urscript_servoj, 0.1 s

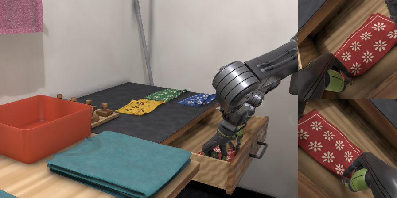R joints 47 17 -95 112 23 -85 87, 289 34 656, -27 0 -96, 94 20 -26, 0, tips 15 37 124, 17 53 125, 6 44 67, -10 41 59, -21 40 53. L joints 64 67 -117 129 -160 54 -94, 277 239 659, -27 -2 -96, -96 10 26, 0, tips 15 -39 124, 16 -55 125, 6 -43 68, -10 -42 59, -22 -40 54. Torso joints 343. Base. Camera -82 1258 1201, 53 -80 -27, -83 -56 2
servoj([0.8135, 0.3041, -1.6570, 1.9487, 0.4076, -1.4829, 1.5106]) # right
rq_move(255) # right
set_thumb([0.015, 0.037, 0.124]) # right
set_index([0.017, 0.053, 0.125]) # right
set_middle([0.006, 0.044, 0.067]) # right
set_ring([-0.010, 0.041, 0.059]) # right
set_little([-0.021, 0.040, 0.053]) # right
servoj([1.1136, 1.1751, -2.0484, 2.2532, -2.8010, 0.9367, -1.6437]) # left
rq_move(255) # left
set_thumb([0.015, -0.039, 0.124]) # left
set_index([0.016, -0.055, 0.125]) # left
set_middle([0.006, -0.043, 0.068]) # left
set_ring([-0.010, -0.042, 0.059]) # left
set_little([-0.022, -0.040, 0.054]) # left
set_torso([0.343])
set_base([0.000, 0.000, 0.0000])

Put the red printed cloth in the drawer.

rq_move(216) # right
set_thumb([0.015, 0.026, 0.124]) # right
set_index([0.015, 0.068, 0.125]) # right
set_middle([0.006, 0.043, 0.074]) # right
set_ring([-0.010, 0.041, 0.063]) # right
set_little([-0.021, 0.039, 0.059]) # right
servoj([1.1144, 1.1760, -2.0484, 2.2526, -2.7997, 0.9360, -1.6450]) # left
rq_move(216) # left
set_thumb([0.015, -0.026, 0.124]) # left
set_index([0.015, -0.068, 0.125]) # left
set_middle([0.006, -0.044, 0.069]) # left
set_ring([-0.010, -0.040, 0.065]) # left
set_little([-0.021, -0.039, 0.059]) # left
